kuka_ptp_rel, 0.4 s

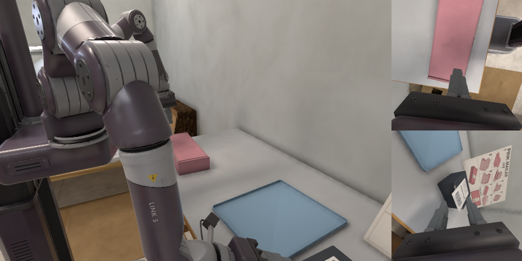R joints 70 40 67 64 -64 -58 101, 366 -528 108, 87 -16 -46, 45 -11 89, 43. L joints 28 50 -4 113 31 26 31, 422 321 163, 8 -21 -97, -99 5 -9, 0. Torso joints 769. Base. Camera 120 -738 503, 36 87 -34, 92 -40 -3

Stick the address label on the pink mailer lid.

R: PTP_REL {A1 4.51, A2 14.06, A3 -12.41, A4 -10.47, A5 -18.34, A6 -3.13, A7 9.98}
R: GRIP(44.1)
L: PTP_REL {A1 0.08, A2 0.04, A3 0.00, A4 -0.04, A5 0.02, A6 0.04, A7 -0.09}
L: GRIP(0.4)
